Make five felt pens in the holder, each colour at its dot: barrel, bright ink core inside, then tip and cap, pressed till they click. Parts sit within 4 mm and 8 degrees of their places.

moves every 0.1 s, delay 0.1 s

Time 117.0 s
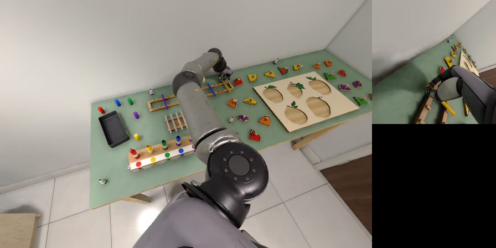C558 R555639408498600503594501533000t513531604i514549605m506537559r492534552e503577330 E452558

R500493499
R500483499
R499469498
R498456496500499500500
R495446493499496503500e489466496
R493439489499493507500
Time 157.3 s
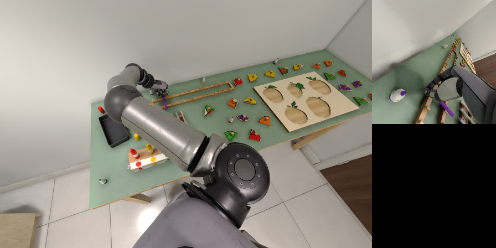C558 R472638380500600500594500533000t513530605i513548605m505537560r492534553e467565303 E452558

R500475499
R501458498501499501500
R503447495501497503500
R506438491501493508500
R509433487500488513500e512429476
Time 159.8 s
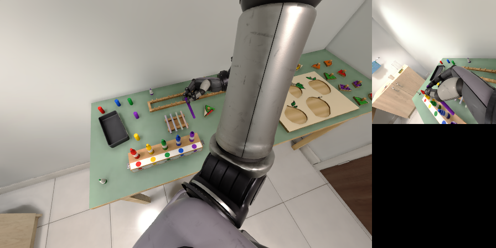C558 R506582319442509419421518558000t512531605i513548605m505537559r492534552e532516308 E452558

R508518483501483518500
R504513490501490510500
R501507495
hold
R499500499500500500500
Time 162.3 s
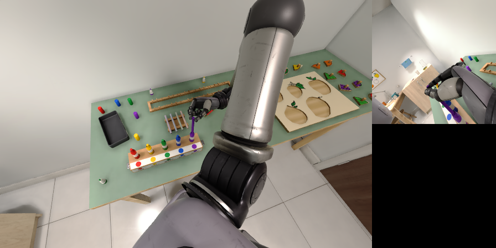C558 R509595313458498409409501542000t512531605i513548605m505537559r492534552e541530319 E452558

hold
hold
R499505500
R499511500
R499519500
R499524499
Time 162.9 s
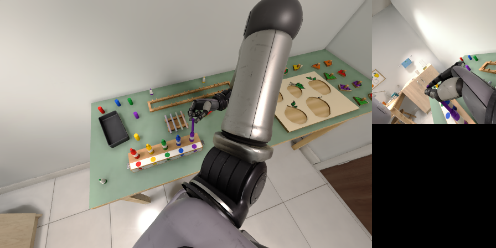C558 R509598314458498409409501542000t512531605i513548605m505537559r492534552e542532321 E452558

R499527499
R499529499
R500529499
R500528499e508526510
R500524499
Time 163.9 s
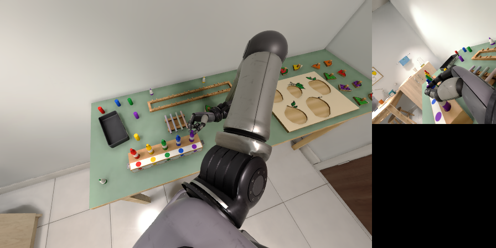C558 R509617313458497409409501542000t512531605i513548605m505537559r492534552e548549327 E452558

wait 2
Rt500503499i500498499m500500499
Rt500501500i500499500
Rt500499500i500501500m500500501
Rt500498500i500502500m500500501
Rt500496500i500503500
Rt500495500i499505500
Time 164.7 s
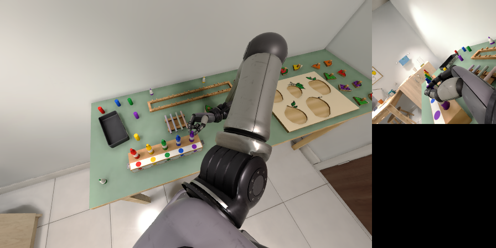C558 R509617313458498409409501542001t512529605i513550605m505537560r492534552e549549327 E452558

Ri499504500r500500501
Rm500500501r500500502
hold
Rm500500502r500500502
R499499500
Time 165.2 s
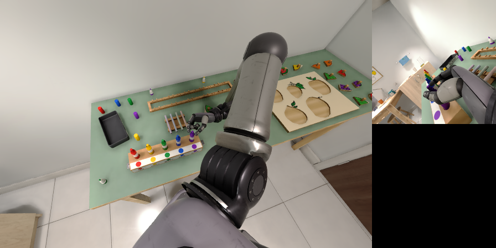C558 R509617313458498409409501542008t512524605i513554605m505537562r492534555e549549327 E452558

R501494505
R503488509
R504481509
R502478505
R500482501
hold
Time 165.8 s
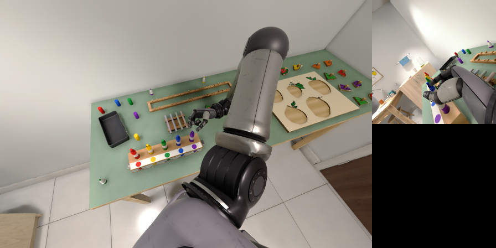C558 R510612316458498409409501542008t512524605i513554605m505537562r492534555e546544326 E452558

hold
hold
hold
R500499499i500502500m500500501
Rt500492501i500510502m499500510
Rt500480502i502522502m499508527
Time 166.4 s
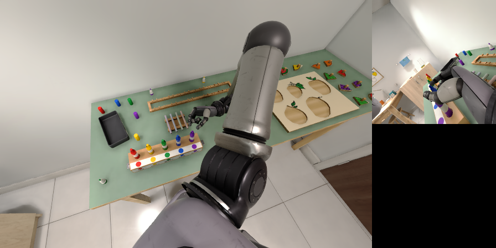C558 R510610316458498409409501542011t512523605i513557606m505536565r492534555e546543325 E452558

Rt500470499i505529499m498532539
Rt501473497i505524497m500552531
Ri505514497m501543515
Rm502525502
Rt500497499m501508499
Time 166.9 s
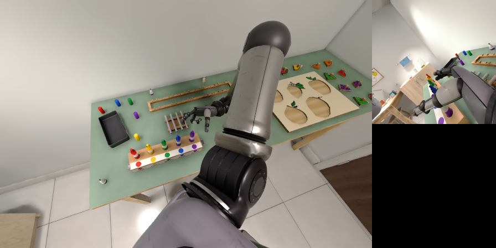C558 R511610316458498409409501542080t513490604i519589604m505587606r492534555e546543325 E452558

hold
R499493499t500508501i501492501m500491500
R498482499t500516501i500488501m500488500
R489472495506496501500t500515501i500487500m500488500
R474466488517490503500t499512500i500489500m500488500
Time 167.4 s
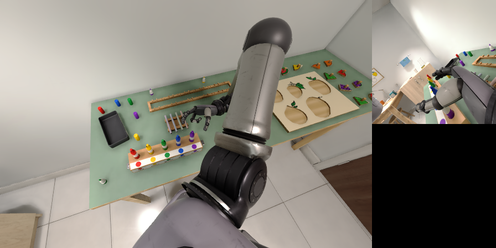C558 R510606316459499409409501541062t513503605i520577605m505578605r492534555e544539324 E452558

R457467480527485505500t499513500i500489500m500488500
R444473473533481506500t500513500i500488500m500488500e472456475
R437482468535480507500t500501500i500496500m500495500e471462475
R434489466535480507500t501503500i500499500r500500499e471468476
R433494465534480507500t500502500i500496500m500496500r500500501e471474478
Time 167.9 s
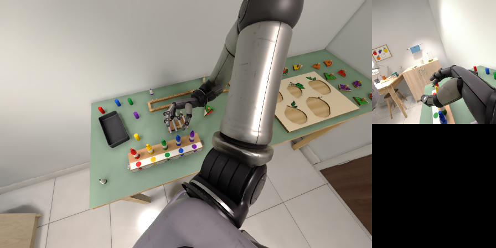C558 R490597306480535409403481514039t513514605i520565605m505565605r492534555e534522315 E452558

R433498465533481507500i500495500m500495500e470478479
R433501464533481506500i500499500m500498500r500500501e467481480
R433504464533482507500t500504499i500498499m500498499r500500498e464484479
R433507464533482507500t500502500i500498500r500500499
R434511463533482507500t500503500m500498500r500500499
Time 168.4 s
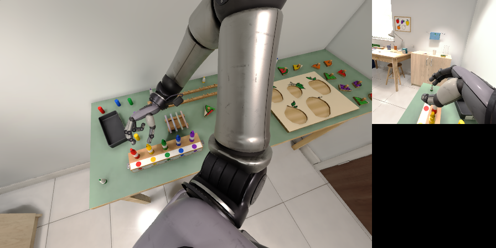C558 R464599293498573431406475476029t513519604i520560605m505561605r492534555e520514306 E452558

R435514463533482507500i500498500r500500498
R436518464532482507500t500499500i501500500m500500501r500500501e450496473
R438523465532482507500t500499500i500501500e446500471
R440529465532482507500i500501500e444505469
R446538468531483507500e446512473
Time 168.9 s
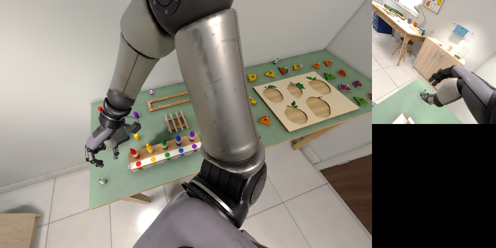C558 R439608281504596471419486444028t513519605i520560605m505560606r492534555e500513295 E452558

R455546472528484506500
R467548479522487505500
R480542487
R490529494
R496516498502499501500
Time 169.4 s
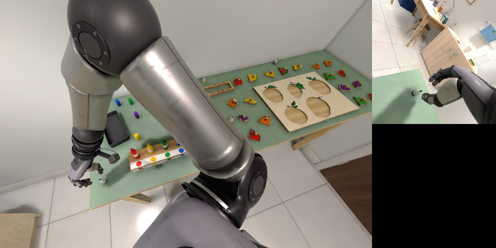C558 R426625274501600499430500429028t513519605i520560605m505560606r492534556e484521292 E452558

hold
hold
hold
hold
R500508500
R500517500500501501500t500503500i500497500m500496500
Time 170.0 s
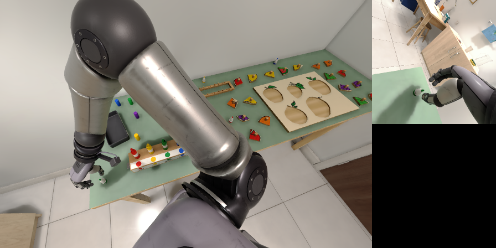C558 R426627274500600500430500429028t513519605i520560605m505560606r492534556e482523293 E452558

R500523500t500504499i500498500m500497499
R500523500t500503500i500497500
R500520500t500505499m500497499
R500517499t500500501m500499500
R500511499t500504499i500498499m500498499r500500499
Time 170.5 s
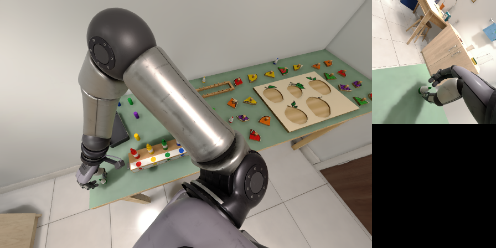C558 R425635274500600500429500429020t513524604i520557605m505556605r492534556e480530301 E452558

Rt500498500i500500501m500501500r500499500
Ri500501500r500500501
Rt500502500i500497500m500498501r500500501
Ri500494500m500496501
Ri500495500
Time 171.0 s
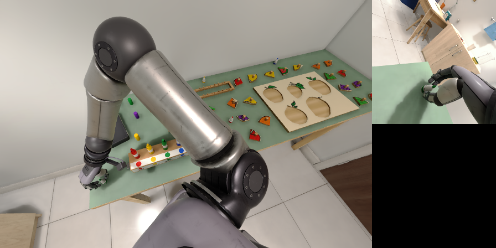C558 R425637274500600500429500429018t513524604i520555605m505555605r492534556e480532302 E452558

Rt500503501i500495500m500495500
Ri500494500m500495500
Rt500503500m500495500
Rt500506500i500494500m500495500
Rt500501499i500500499m500494499
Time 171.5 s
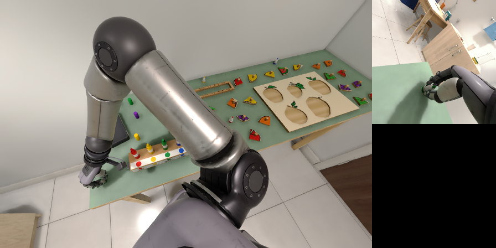C558 R425637274500600500429500429008t513527605i520548606m505548606r492534556e480532302 E452558

Rt500507498i499496498m500497498r500500499
Rt501513495i498494497m500496496r500500497
Rm500496497
Rt501512496r500500497
Rr500500498
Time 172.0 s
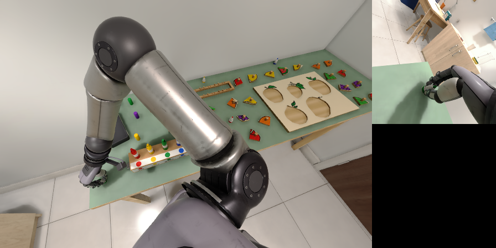C558 R425637274500600500429500429005t513529604i520547605m505548605r492534553e480532302 E452558

Rr500500498
Rr500500498
hold
Rr500500498
R500494499e499493492
R500484500r500501498e502484485
R502469500501499500500
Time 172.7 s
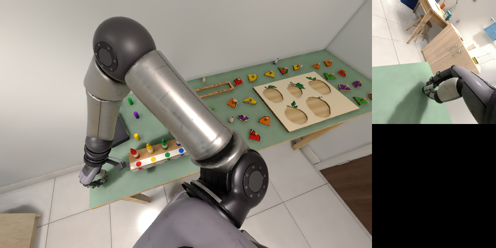C558 R425636274500600500429499429005t513529604i520547605m505548605r492534549e480530300 E452558

R505455502500497500500
R511444505500494500500
R519440509499490500500r500501499
R529442514499486500500i499494498m499494498e537463475
R539448520499482500500t501513496i499493498m499493497e540470483
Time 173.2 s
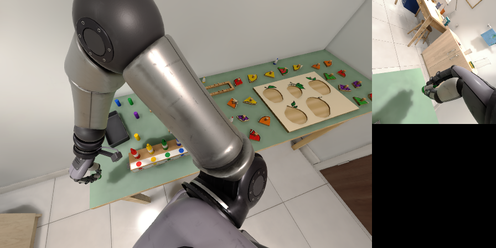C558 R429617276499600500435499424005t513529604i520547605m505548605r492535548e490515289 E452558

R547457524499479500500t501514495i498492497r500501499
R554466528499478500500t501515495
R558474530499476500500
R560482532498476500500t502515495m500493496e535492511
R561489532498475499500
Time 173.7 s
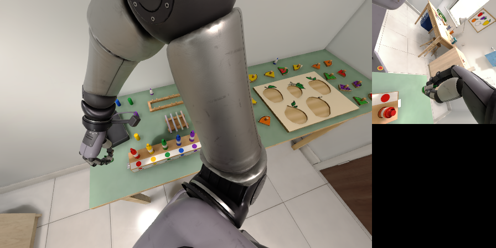C558 R449601286498600498459497409004t513529604i520546605m505547605r492536547e507507289 E452558

R562495533498474499500
R562502533499474500500e524502517
R561509533499473500500e520505518
R553516528499475500500e513507519
R540522521499480500500e504510520
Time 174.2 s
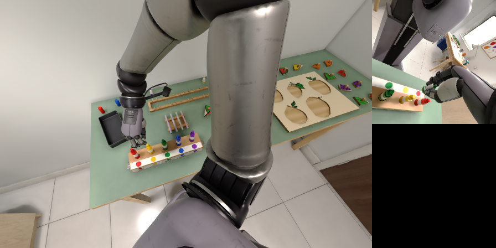C558 R474601299499600495494495400004t513530604i520546605m505547605r492536547e517508295 E452558

R525521513499486500500
hold
Rt501510497i499494498m500495498
hold
R500500499
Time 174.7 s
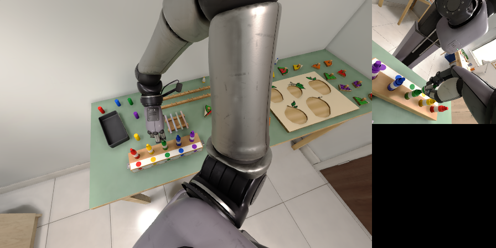C558 R482607304500600494509494401005t513529604i520546605m505547605r492536547e516510300 E452558

hold
R500501499501500499500
R500502499502500499500
R500504499503500498500
R499505499503500498500
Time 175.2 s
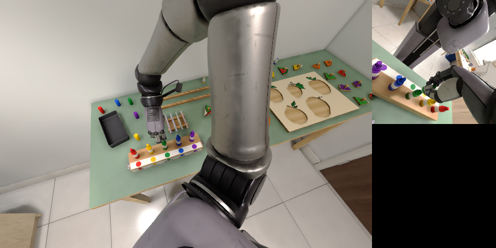C558 R483608304500600495509495401005t513529604i520546605m505548605r492536547e516510299 E452558

R499506499
R499507499
R499507499
R500507499
R500506499
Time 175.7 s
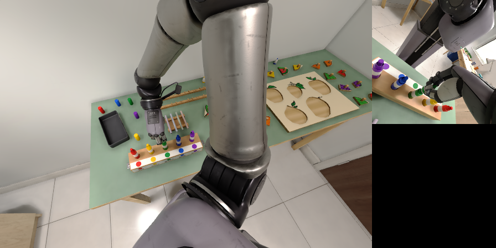C558 R483610304502600497509497400005t513529604i520546605m505548605r492536547e514511300 E452558

R500506499
R499506499
R499505499
Rt501511496
R500499500t501514495i498493497m500494498
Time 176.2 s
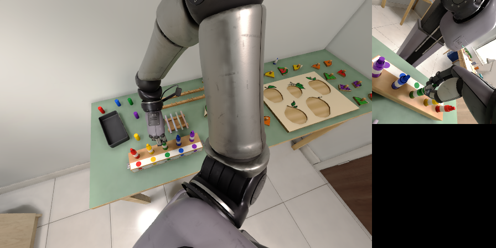C558 R482612304502600497509497400005t513529604i520546605m505547604r492536547e513512302 E452558

Rm500495498
hold
Rm500494497
hold
hold
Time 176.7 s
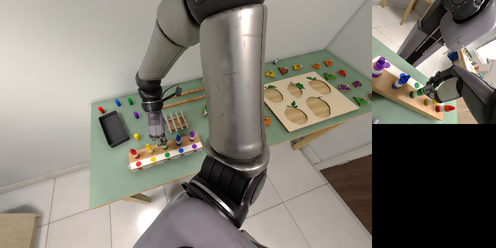C558 R483612304502600497509497400005t513529604i520546605m505547605r492536547e514512301 E452558

R499495499t501510497i499494498m499495498
R499490499
R499486499
R500485499i498494498
R500489499
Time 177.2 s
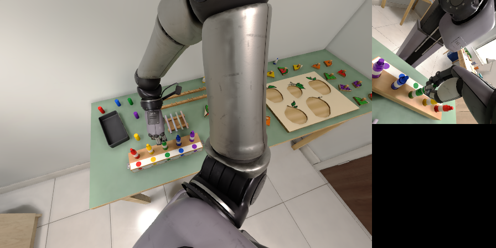C558 R483609304502600497509497400004t513529604i521546605m505547605r492536547e515510299 E452558

hold
hold
hold
hold
R499500499500500499500
R498502499499500497500
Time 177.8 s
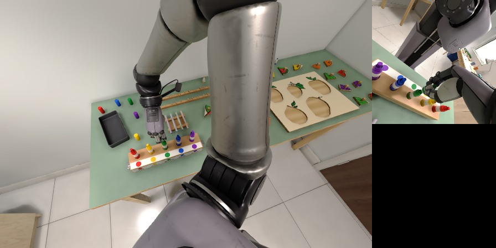C558 R483607304502600497509497400005t513529604i520546606m504547605r492536547e516510299 E452558

R497504499
R497506499499500497500
R498506500
R499506500
R500506499
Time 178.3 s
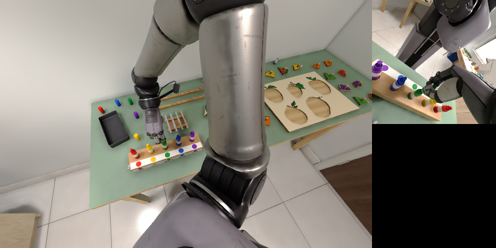C558 R482609304506600496509495401005t513529604i520546606m504547605r492536547e513511300 E452558

R500506499
R500506499
R499506499
R499506499
R499506499
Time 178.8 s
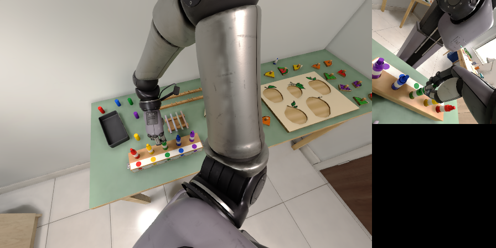C558 R482612304506600496509495401005t513529604i520546606m504547605r492536547e512513302 E452558

R500505499
hold
Rt501512496i498493497
Rt501513496i498492497m500495498
R499500499t501515495m500494498
